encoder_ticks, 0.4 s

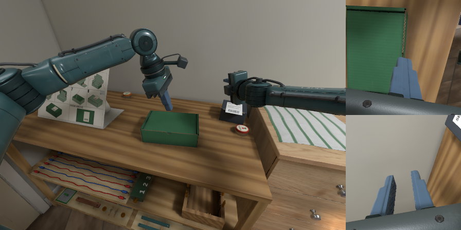R joints 107 22 -115 79 21 -32 -7, 725 -52 221, 93 30 -23, -14 -27 -95, 24. L joints 102 40 -82 90 102 -87 139, 520 144 196, 16 -27 -95, -98 3 -17, 0. Torso joints 263. Base. Head 15 33. Camera 116 23 432, 81 21 -54, 25 -97 0
3264,2303,742,2949,2289,1685,1974,24,3207,2507,1112,3076,3204,1055,3630,0,263,0,0,2048,2216,2419

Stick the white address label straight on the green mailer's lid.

3227,2263,740,2920,2448,1480,2058,24,3206,2507,1112,3077,3204,1056,3630,0,264,0,0,2048,2214,2419
